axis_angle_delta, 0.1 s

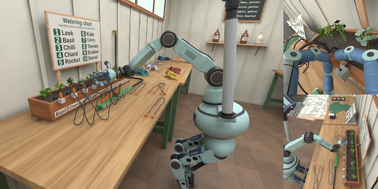R 675 302 154, 57 81 -11, 38 -38 -85, 6, tips 0 -9 131, 12 9 133, -10 -1 132. Base. Camera 59 1074 418, 32 -88 -35, -93 -36 6

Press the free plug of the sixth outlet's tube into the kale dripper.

position: 0.0 0.1 -0.5; rotation: 0.53 -0.85 0.04 0.4; gripper: 0.0; thumb: 0.0 0.5 -0.3; index: -1.1 -0.8 -0.7; middle: 0.9 0.0 -0.5
